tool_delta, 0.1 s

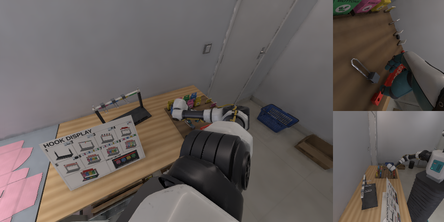R 203 657 513, 25 91 -33, 80 0 60, 41, tips 15 18 124, 23 75 125, 6 75 125, -10 40 66, -21 40 60. Base. Head -56 46. Camera 732, 0 72 69, 100 0 0

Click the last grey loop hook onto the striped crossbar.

R504499512500500500500t500500500i500499500m500500500r500500500l500500500 B500500500 E500500
